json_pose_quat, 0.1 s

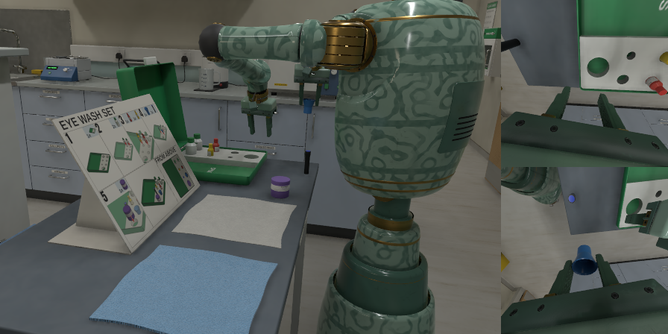R 362 -38 1049, 20 -21 -96, 74 67 0, 42. L 479 68 937, 11 -26 -96, 92 38 1, 52. Base. Camera -534 1067 1249, 69 -66 -30, -68 -73 3
{"right": {"position": [0.362, -0.038, 1.049], "rotation": [0.135, 0.400, 0.905, -0.059], "gripper": 0.042}, "left": {"position": [0.479, 0.068, 0.937], "rotation": [0.121, 0.551, 0.822, -0.077], "gripper": 0.052}, "base": [0.000, 0.000, 0.000]}

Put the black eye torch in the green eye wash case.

{"right": {"position": [0.362, -0.037, 1.049], "rotation": [0.136, 0.400, 0.905, -0.060], "gripper": 0.038}, "left": {"position": [0.478, 0.069, 0.937], "rotation": [0.123, 0.551, 0.822, -0.078]}, "base": [-0.013, 0.020, 0.098]}
